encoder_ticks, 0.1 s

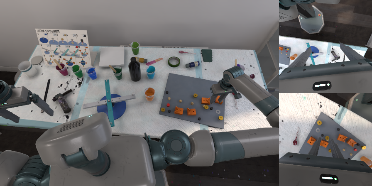R joints 97 101 -107 114 85 -81 15, 356 -615 153, 0 1 -100, 2 100 1, 42. L joints 139 60 -91 137 -42 100 -99, 302 275 485, 0 0 -100, 0 100 0, 128. Torso joints 725. Base. Camera -55 -139 1098, 51 -3 -86, -18 -98 -7
3150,3192,836,3346,3019,1122,2221,42,3634,2734,1018,3605,1572,3185,920,128,725,0,0,2048

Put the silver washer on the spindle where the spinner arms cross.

3111,3200,768,3258,2999,1230,2134,42,3633,2734,1017,3604,1571,3185,920,128,724,0,0,2048
